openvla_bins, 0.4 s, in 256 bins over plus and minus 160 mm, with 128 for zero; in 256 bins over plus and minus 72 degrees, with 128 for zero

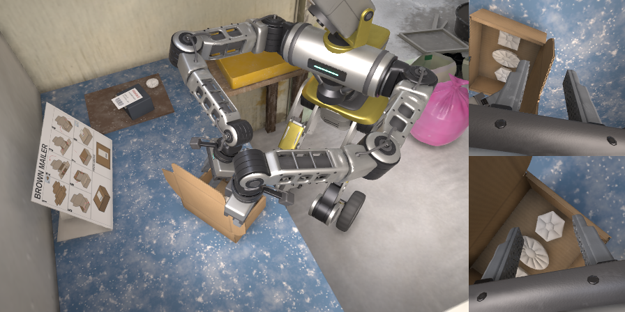R -78 65 1044, -41 59 70, -22 -81 55, 57. L 20 137 855, -5 55 84, -49 72 -50, 40. Base. Camera 975, -5 -61 -79

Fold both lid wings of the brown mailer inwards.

102 95 105 136 95 73 121 128 128 128 128 128 128 93 128 128 128
